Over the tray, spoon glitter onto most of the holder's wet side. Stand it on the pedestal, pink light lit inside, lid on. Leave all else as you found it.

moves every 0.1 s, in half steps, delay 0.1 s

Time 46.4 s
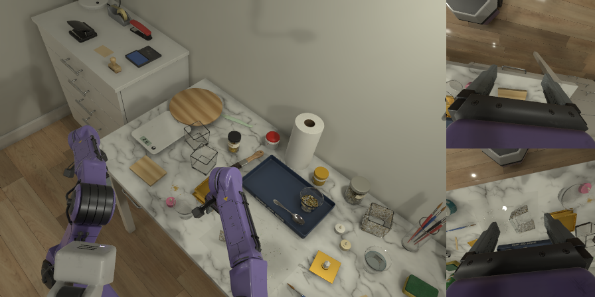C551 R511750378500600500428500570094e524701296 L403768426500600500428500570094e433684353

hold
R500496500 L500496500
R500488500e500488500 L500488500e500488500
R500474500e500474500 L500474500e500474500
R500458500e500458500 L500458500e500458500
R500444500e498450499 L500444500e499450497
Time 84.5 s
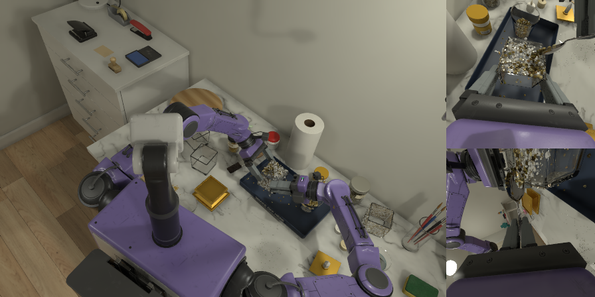C551 R554762420412535533530593480010e602723320 L556779449559569458442500418088e477688426

R523498529502504524500
R528498536504504525500
R531498538504506525500
R531498538502506524500
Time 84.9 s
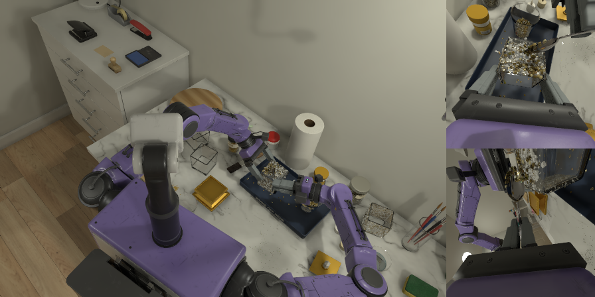C551 R557761424409522535516597481010e600727323 L556779449559569458442500418088e477688426

R532498537500506523500
R530490524490508513500
R529478505474512497500
R526468483456514480500
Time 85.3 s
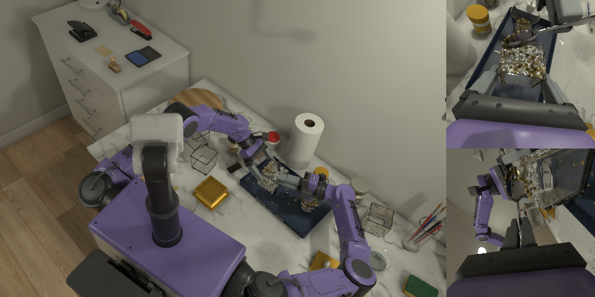C551 R563761430408509538502598481010e597731330 L556779449559569458442500418088e477688426

R525462468445514466500
R523464465440516461500
R523466467436516459500
R520474472436516459500
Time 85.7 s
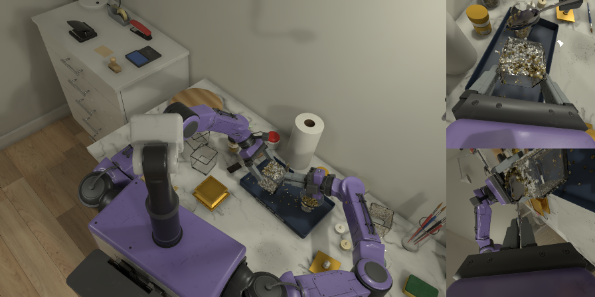C551 R567756426415535540514587453010e602718323 L556779449559569458442500418088e477688426

R521480475436516459500e500420512
R520488477436516459500e493428524
R521494480434516458500e486436540
R519504483434516458500e478436559
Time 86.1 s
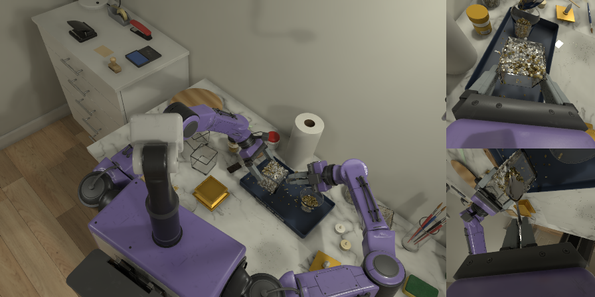C551 R571752422431567528526559423010e603704323 L556779449559569458442500418088e477688426

R518514485434516458500
R516522488440516461500
R514528492448514466500
R510524494463510476500
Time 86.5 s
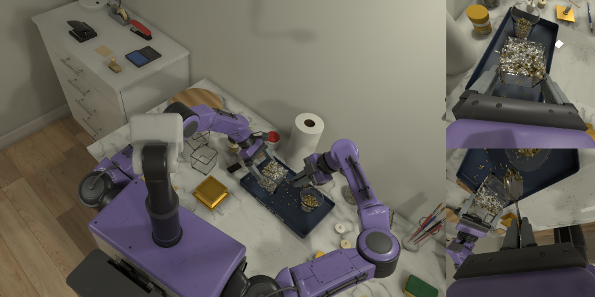C551 R574754419452588504527519406010e598694334 L556779449559569458442500418088e478688426

R506516497480504486500
hold
R498500499498500499500
hold
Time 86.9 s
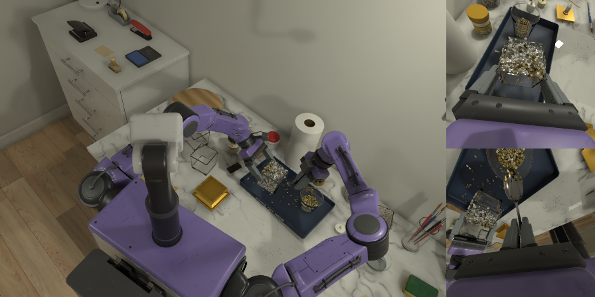C551 R576757419462592491524500403010e594691341 L556779449559569458442500418088e478688426

hold
hold
R504500500497500514500
R511500501494500531500
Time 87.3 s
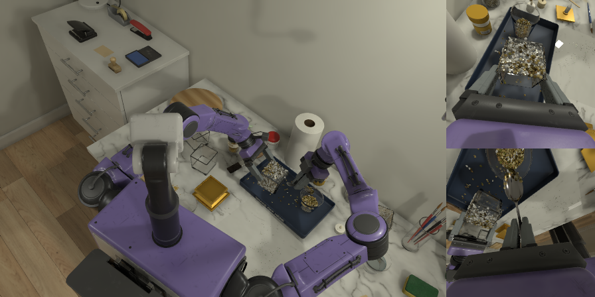C551 R576757419462592491524500403010e594691341 L556779449559569458442500418088e478688426

R519504504488500549500
R523512508488500558500
R521534507487500550500
R516556504493500537500
